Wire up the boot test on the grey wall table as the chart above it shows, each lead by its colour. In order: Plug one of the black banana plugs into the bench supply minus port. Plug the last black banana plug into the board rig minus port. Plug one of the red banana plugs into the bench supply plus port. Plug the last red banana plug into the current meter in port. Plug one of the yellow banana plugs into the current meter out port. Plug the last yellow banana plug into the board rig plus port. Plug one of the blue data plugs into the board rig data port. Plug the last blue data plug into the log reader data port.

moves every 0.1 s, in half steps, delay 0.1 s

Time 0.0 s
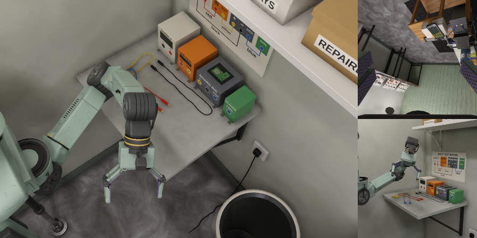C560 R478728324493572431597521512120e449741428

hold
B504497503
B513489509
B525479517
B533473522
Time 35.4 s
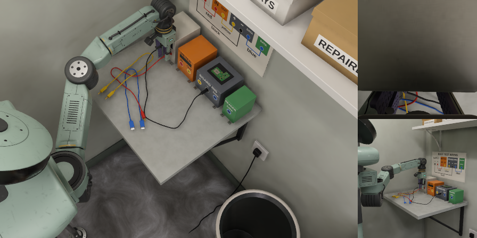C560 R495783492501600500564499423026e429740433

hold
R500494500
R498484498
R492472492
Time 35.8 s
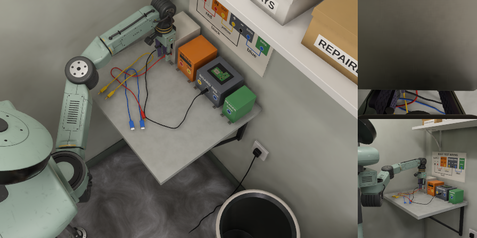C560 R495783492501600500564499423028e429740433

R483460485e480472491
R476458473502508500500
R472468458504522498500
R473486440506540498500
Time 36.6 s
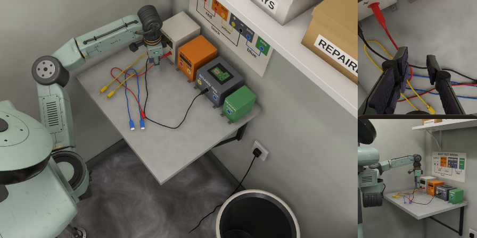C560 R487774473504600508528506404028e406734428

R474502396516582503500e423512476
R474500394518582505500e431514476
R474500394520582507500e439516476
R474502394520582509500e445516477
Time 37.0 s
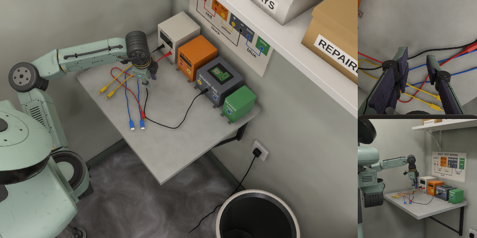C560 R481774449511598519465521409028e389735423

R474504394521580511500e453520479
R476508398521576511500e461520482
R477512405521572513500e467520486
R480512423517560511500e477518489
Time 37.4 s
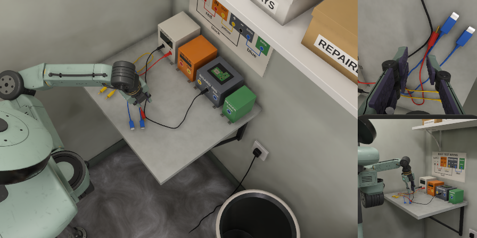C560 R475775428516595527421529446028e379738418

R487510445512542509500
R494506470506524506500
hold
hold
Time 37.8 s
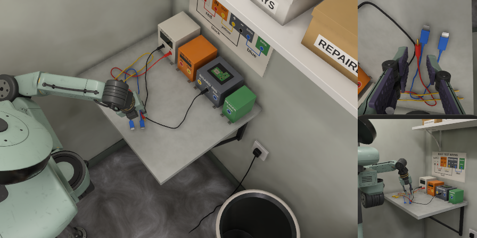C560 R473776418518593531408528471028e375741416

hold
R502506506496500502488
R501512514490500505500
R502524528479500511500
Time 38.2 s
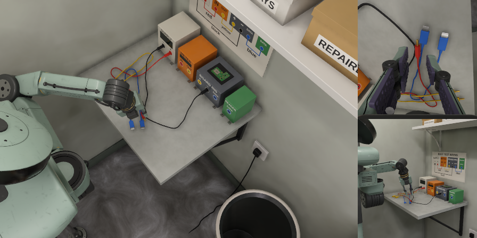C560 R473777419517594529408526471025e376741417

R506534538473500516500
R507540545469500518500
R506538542469500518500e541512526
R504534532477500515500e531508520
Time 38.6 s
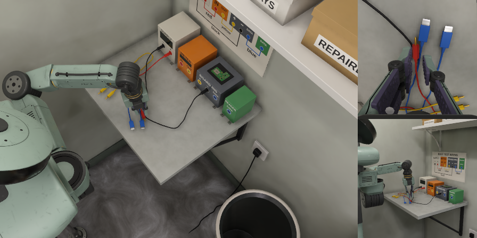C560 R474784427506599509406509467016e381744421

R503530520487500509500e518490507
R501528510494500504500e506484498
R500524504e496484494
R500520500e496494496
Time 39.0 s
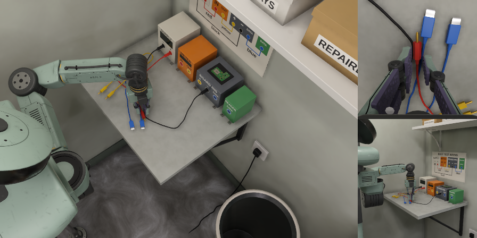C560 R474791431500600499406500467016e386744424

R500512500502500500500
R500506500
hold
hold
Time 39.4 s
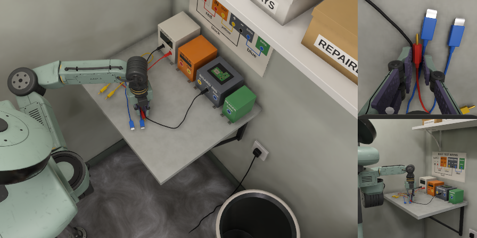C560 R474793431500600500406500467016e385743423

R500502500500500500484
hold
hold
hold
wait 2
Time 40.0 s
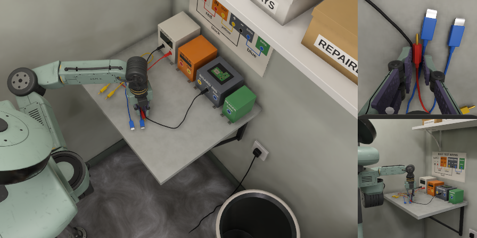C560 R474793431500600500406500467016e385743423

R500500500
hold
hold
hold
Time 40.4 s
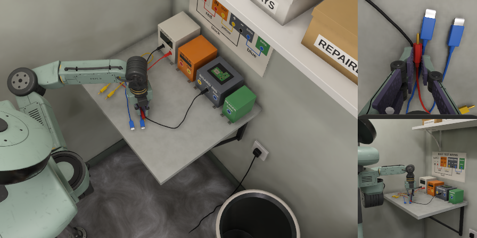C560 R474792431500600500406500467010e385743423

hold
hold
hold
hold
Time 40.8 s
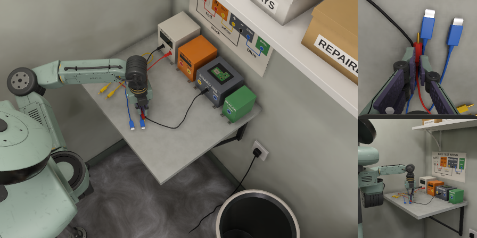C560 R474792430500600500406500466005e385743423

R500502502500500500516
R496494508500502500522
R488490529500508500500
R483492551500514500500
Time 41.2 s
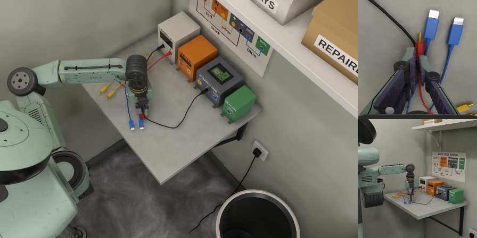C560 R475791431501600500406501467005e385743423

R480498565500520502500e494510500
R480504565500522500500e496508500
R483510551500518500500
R488514531502510500500
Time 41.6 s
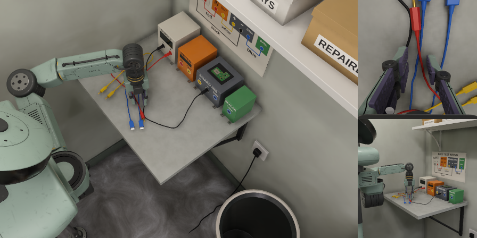C560 R471790443500600499402500479028e384745423

R495516516
R500512504
R506506498500496504500
R512502493498492508514
